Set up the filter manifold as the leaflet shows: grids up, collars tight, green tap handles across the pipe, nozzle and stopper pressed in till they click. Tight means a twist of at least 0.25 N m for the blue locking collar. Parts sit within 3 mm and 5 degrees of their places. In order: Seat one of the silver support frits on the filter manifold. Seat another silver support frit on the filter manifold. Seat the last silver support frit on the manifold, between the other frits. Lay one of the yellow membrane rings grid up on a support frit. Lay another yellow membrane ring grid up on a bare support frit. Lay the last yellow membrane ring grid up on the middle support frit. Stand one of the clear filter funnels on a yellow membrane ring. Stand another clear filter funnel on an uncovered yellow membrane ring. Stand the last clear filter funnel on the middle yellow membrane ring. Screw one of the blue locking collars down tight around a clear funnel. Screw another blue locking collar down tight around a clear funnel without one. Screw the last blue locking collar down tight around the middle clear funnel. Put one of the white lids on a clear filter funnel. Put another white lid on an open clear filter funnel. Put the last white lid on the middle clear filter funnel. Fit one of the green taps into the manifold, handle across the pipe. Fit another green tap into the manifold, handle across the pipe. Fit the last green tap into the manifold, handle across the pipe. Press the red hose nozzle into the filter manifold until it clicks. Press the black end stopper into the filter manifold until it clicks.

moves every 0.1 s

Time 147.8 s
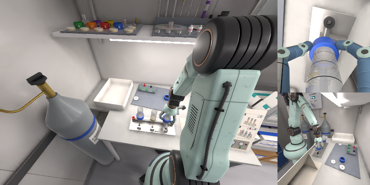C544 R553655340500600500458500409053t500467647i530517647m469517647e544517298

R500500500500501500500t500534482i456475470m544476471
R500500500500517500500t500533483i457476471m543477472
R500500500500538500500t500532484i457477472m542477473
R500500499500549500500
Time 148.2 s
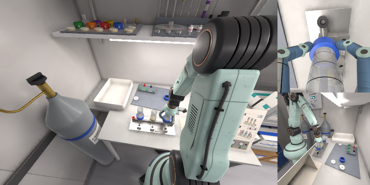C544 R553655340500600499428500431051t500468646i530516646m470518646e544518298

R500500500501552500500t500531485
R499500500501552500500
R499499500500551500500
R500500501500551501500
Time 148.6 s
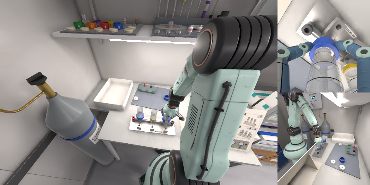C544 R553655340500600500400500502051t500468646i530516646m470517646e544518298

R500500501500552500500
R499499501500552500500i457478473
R500500501501551500500
R500500501501552500500
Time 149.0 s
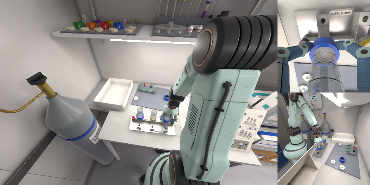C544 R553655340500600500431500572052t500468646i530517646m470518646e544517298

R500499502500552500500
R500499502500552500500i456478472
R501500502500552500500
R501500502500551500500
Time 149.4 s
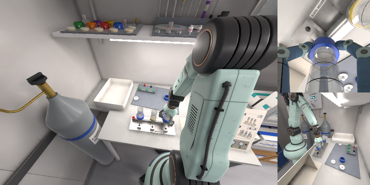C544 R553655340500600499502501600051t500468646i530516646m470517646e544518298

R501499502501551500500
R502499502501551500500
R502500502500552501500
R502499501500552501500
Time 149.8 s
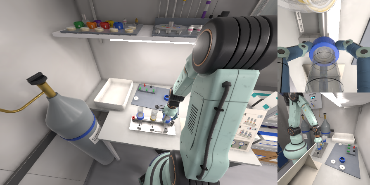C544 R553655340500600500572500569052t500467646i530516646m470517646e545518298

R502499501500552500500t500533484i455479471m543478472
R502500501500551500500
R502499501500551500500
R502499500500551500500
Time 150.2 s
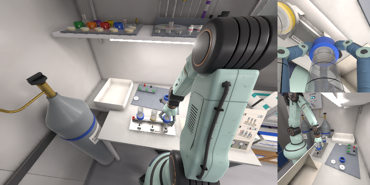C544 R553655340500600500600500499051t500467646i530516646m470517646e545518298

R502499500500552500500
R502499500500551500500
R502499500500551500500
R502499499500552500500
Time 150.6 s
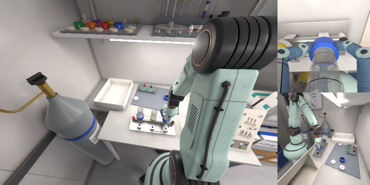C544 R553655340500600499570500429051t500468646i529517646m470517646e544518298

R502499499501552500500
R501499499501552500500
R501499499500549501500
R501499499500534501500
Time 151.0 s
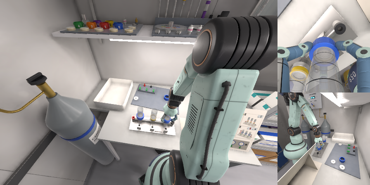C544 R553655340500600500504500400051t500468646i529517646m469517646e544518298

R500499499500514500500
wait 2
Rt500528488i461481478m538481479
Rt500512496i482491494m518491494
Rt500499500i500500501m500500501
Rt500497500i502501500m498501500
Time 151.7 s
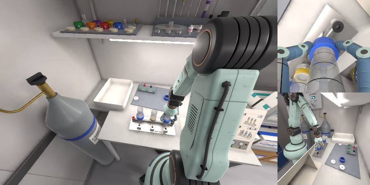C544 R553655340500600500497500400054t500466646i530517647m468517647e544518298

Rt500496500i504502500m497502500
Rt500495500i505504499m496504499
Rt500495500
Ri502502500m498502500
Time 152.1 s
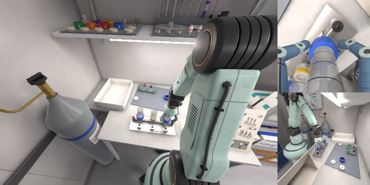C544 R553655340500600500498500400065t500460646i535520647m465520646e544518298

R500500500500498500500
R500500500500482500500
R500500500500462500500m501500500
R500500500500452500500
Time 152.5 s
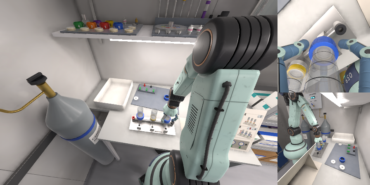C544 R553655340500600500526500404067t500459646i536521647m464521647e544518298

R500500500500450499500
R500500500500449499500
R500500500500449500500
R501500500500449500500
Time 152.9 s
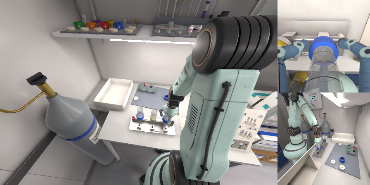C544 R553655340500600500586500449067t500459646i536521647m464521647e544518298

R501500500500449500500
R500500500500449500500
R500500501500449500500
R500500500500449500500
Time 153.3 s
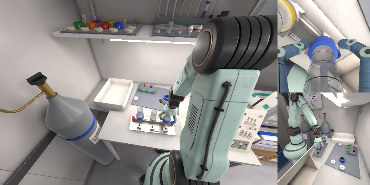C544 R553655340500600500597500523067t500459646i536521647m464521647e544518298

R500500500500449500500
R500500500500466500500
R500500500500487500500
hold
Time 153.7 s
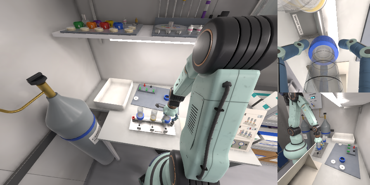C544 R553655340500600500574500567067t500459646i536521647m464521647e544518298

hold
Rt500509501i492495500m508495500
Rt500506499i492495498m508495498
Rt500501500i498499500m502499500
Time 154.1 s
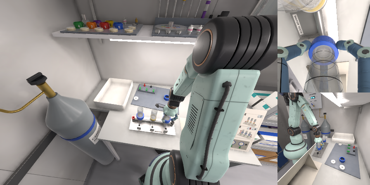C544 R553655340500600500574500567056t500463646i531518647m470518646e544518298

Rt500499500i500499500m501499500
Rt500515496i483490494m516490495
Rt500529490i466480483m532481484
Rt500537483i458476472m541476473
Rm540477473
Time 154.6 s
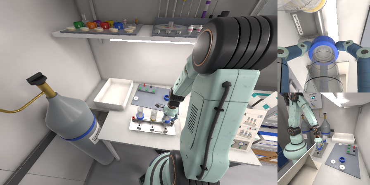C544 R553655340500600500574500567052t500465646i529518646m472516646e544518298

R500500500500507500500
R500500501500526500500t500534484i460475473
R500499501500537500500
R500499501500532500500
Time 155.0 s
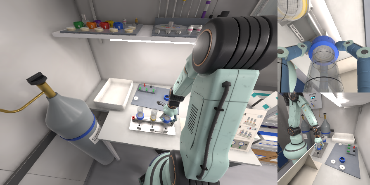C544 R553655340500600500594500535051t500466646i529517646m472517646e544518298

R500500501500524500500
R500499501500521500500
R500499501500520500500
R500499501501520500500
